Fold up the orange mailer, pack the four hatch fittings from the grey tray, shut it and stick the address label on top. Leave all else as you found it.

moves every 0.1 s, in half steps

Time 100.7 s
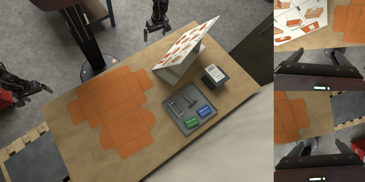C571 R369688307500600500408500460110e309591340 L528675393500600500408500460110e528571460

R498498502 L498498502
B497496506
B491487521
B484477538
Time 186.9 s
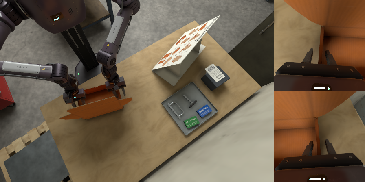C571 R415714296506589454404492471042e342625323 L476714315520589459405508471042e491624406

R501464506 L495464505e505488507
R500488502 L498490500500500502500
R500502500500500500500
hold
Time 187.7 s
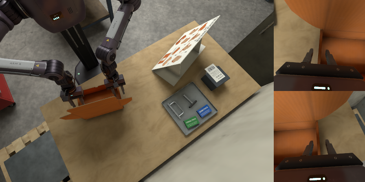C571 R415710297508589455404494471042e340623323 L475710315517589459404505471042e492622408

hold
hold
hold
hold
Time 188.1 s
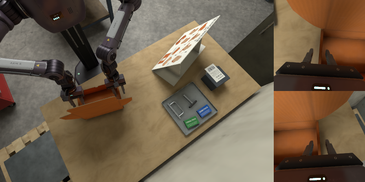C571 R415710297508589455404494471042e340623323 L475710316517589459404505471042e493622408

R500488502500500498500 L498476502499500504500
R502476502501500496500 L500454504501502506500
R500470504503500496500 L512452517511500505500
R497468506504500498500 L524466531521500503500
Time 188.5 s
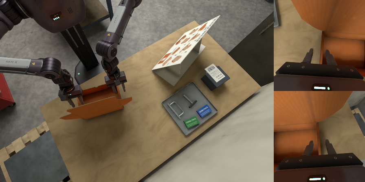C571 R415705298511589456404497471042e338622323 L477702318514592464404503471042e493619410

R489470509506500497500 L533484542526500501500
R481474512510498499500 L539498554530500498508e487484492
R472480516512498502500 L535504570528504499500e501484508
R466488520515496504500 L531502585520508500518
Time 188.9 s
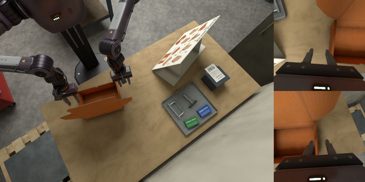C571 R410700300511593464405499470042e332620324 L485701331514598483404509475042e493615411

R461494525515496504500e473486507 L529500599514512502500
R457496528515496504500e471480510 L527500605511514505529
R457498528517496506500e473486509 L526500608509516505500e538480576
R455500528519496508500e477488509 L523500606509516505518e532480579
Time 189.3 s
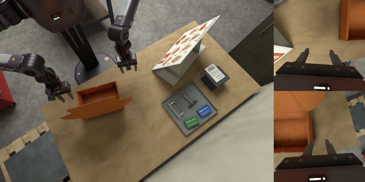C571 R401700305508597476406500466042e324617326 L490701354509599489401508487078e503611427

R455498526517496506500e479484511 L523500604509516505500e530494581
R455498526517496506500e477482511 L523502606509516505511e529504585
R455498526517496506500e481482510 L523500606509516505500e520506582
R457498526517498506500e481484510 L523500606509516505511
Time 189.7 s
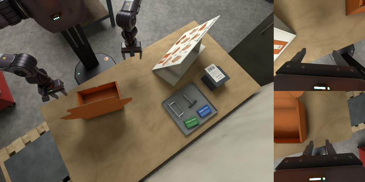C571 R391699311504599489407500464042e318613329 L495701377504600494400504500100e509611448

R459498523515498506500e485492508 L523500606509516505500
R464498521513496506503 L523500602509516505506
R470498516511498505500 L519500588509514505500
R477498513508498503500 L514500567506510503500
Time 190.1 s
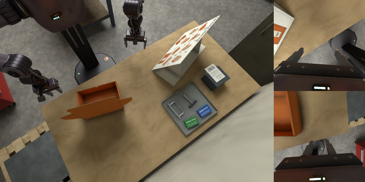C571 R383699315500600498408500462042e313613331 L500702398500600499401500511110e510615468

R487500508506498501500 L507500537504506501500
R494500503
hold
hold
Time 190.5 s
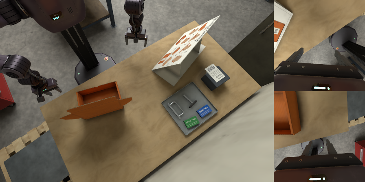C571 R382699315500600500408500461045e312613331 L500702401499600500401499513110e510617471

hold
hold
hold
hold
R498500498 L500498498
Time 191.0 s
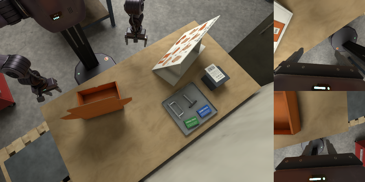C571 R382699315500600500408500461045e312613331 L500702401499600500401499513110e510617471

hold
hold
hold
R498498502
R498488502e506488499 L498490502e499486492
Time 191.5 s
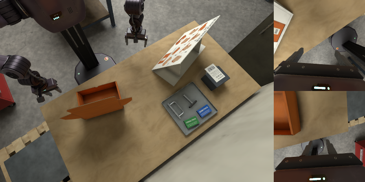C571 R382699315500600500408500461045e312613331 L501702400499600500401499513110e510617471

R500474502e506472499 L498474502e499470492
R500460502e506462497 L498458502e501462494
R498450502e504456498 L498450502e501456494
R496448500e504454500 L498448502e501454494
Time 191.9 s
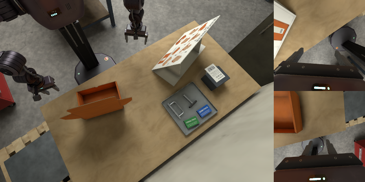C571 R382691315500600500408500461045e312605332 L501693400500600501401499513110e510609471

R498452500e506454499 L498452502e501454494
R498458502e506456497 L498458502e501456492
R498468502e507460495 L498468500e501458490
R498484502e506476497 L498484502e501474492
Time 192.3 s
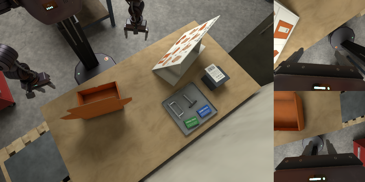C571 R382682315500600500408500461045e312596331 L501684400500600500401499513110e510599471

hold
hold
hold
hold
hold
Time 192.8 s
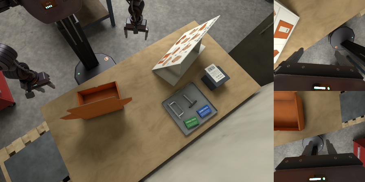C571 R382681315500600500408500461045e312595332 L501684400499600501401499513110e510598471

B501503495
B503510486
B506519474
L504502501500500500500 B509527462
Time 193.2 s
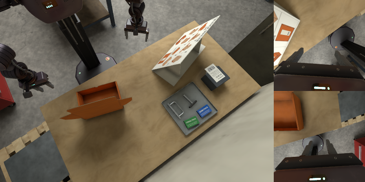C571 R380681315500600500407501464045e312595336 L501683397500600501401500516110e516598466

L506502503 B512534452
B514539444
B516544436
B517548430
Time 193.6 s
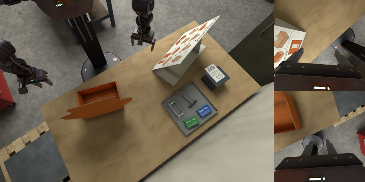C571 R378681320500600500402500479045e313595352 L510684382500600501405500531110e535598446

B518550426
B519551424
B520551425
R500500500 B519550428
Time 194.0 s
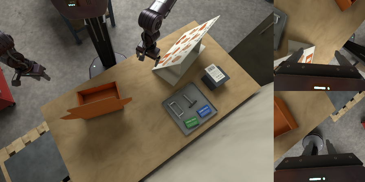C571 R373681330500600500400500505045e318595375 L517684356500600501416500555110e556598415

B517547432
B515543437
B514538444
B511532454
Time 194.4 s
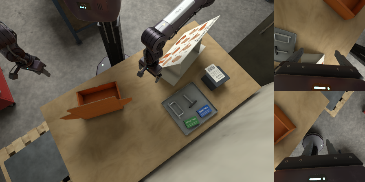C571 R372681337500600500403500525045e326595393 L518684334500600501429499570110e567598385

B508525464
B505517475
B503509487
hold
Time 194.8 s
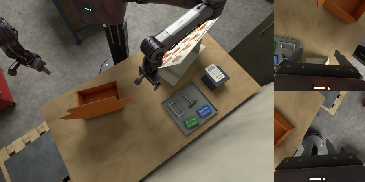C571 R372681340500600500405500532045e330595400 L517684325500600501435499576110e570598372

hold
hold
hold
hold
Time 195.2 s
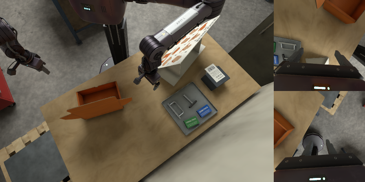C571 R371681341500600500405500532045e330595399 L516683326500600501435500576110e570598372

L517506492500516500500
L534512482500532500492
L547518472500544500500
L556522467500554500487
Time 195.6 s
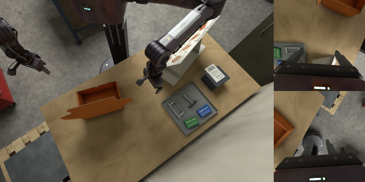C571 R371681340500600500405500532045e330595399 L523686322500600501453499588110e572600373

L560522462500558500500
L560522462498558500484
L560524464498558500500e498498496
L560524464498560500494e493492491
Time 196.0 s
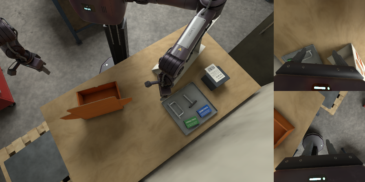C571 R371681340500600500405500532045e330595399 L536692313500600501495499600091e572601374

L560520462498560500500e490504483
L560522462500558500495e492512483
L558522463500558500500e489514479
L558522463498560498492e487514477
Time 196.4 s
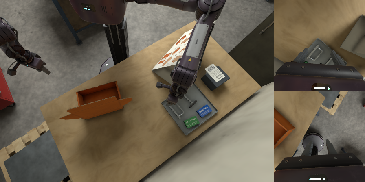C571 R371681340500600500405500532045e330595399 L550697304499600501540499592080e571603370

L560524464498560498500e485514476
L556522465498558500500e480514470
L549516472498548500500e483516474
L536512479498538500500e483516476
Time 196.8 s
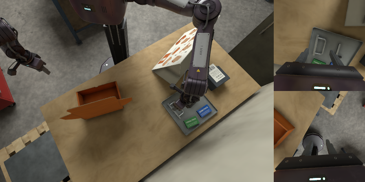C571 R371681340500600500405500532045e330595399 L563703296500600500574500567072e568606366

L519506490500522498500e488510483
hold
hold
hold
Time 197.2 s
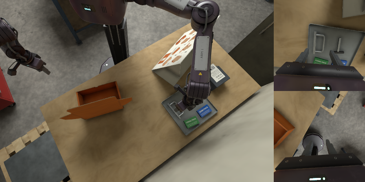C571 R371681340500600500405500532045e330595400 L565704295500600500580499560072e567608364

hold
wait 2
L496498502
hold
hold
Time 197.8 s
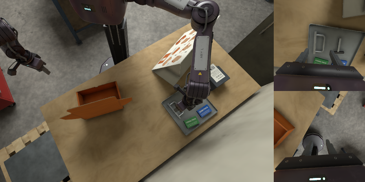C571 R371681340500600500405500532045e330595400 L565704295500600500580499560072e567608364

hold
L499522504
L498546502498500502500
L498560502e488534485
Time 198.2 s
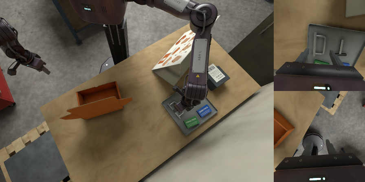C571 R371681340500600500405500532045e330595400 L565711295500600500580500560072e566610363

L498562502
L498554502
L498542500
L498530502
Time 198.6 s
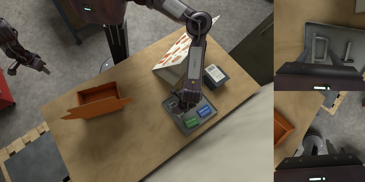C571 R371681340500600500405500532045e330595400 L565722294499600500580500560072e564616361

L499522504
hold
L498500502
hold
L498498502500500500471
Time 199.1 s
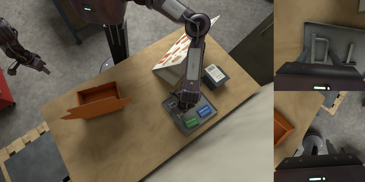C571 R371681340500600500405500532045e330595400 L565725294499600500580501560072e563617360

hold
hold
hold
hold
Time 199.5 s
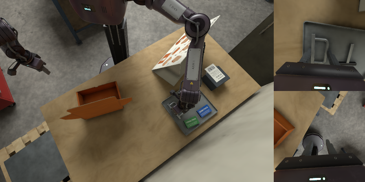C571 R371681340500600500405500532045e330595400 L565725294499600500580501560055e563617360

hold
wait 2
L499470504
L496440502
L486416504500496500500
